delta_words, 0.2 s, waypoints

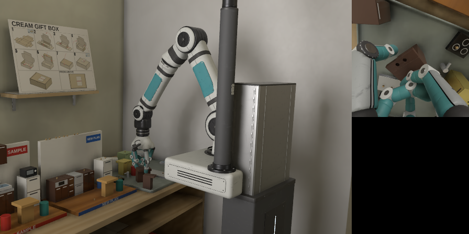R -135 462 1612, 2 100 3, -36 -2 93, 61, tips 0 -47 147, -14 4 121, 20 28 147, -21 27 147, 20 7 92. Base. Camera 534, 0 14 99, 100 -3 0

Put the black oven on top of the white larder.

R right 6 up 31 away 9 ccw 1 close 1t500499500i498501498m500501500r499500500l500500501 B500500500
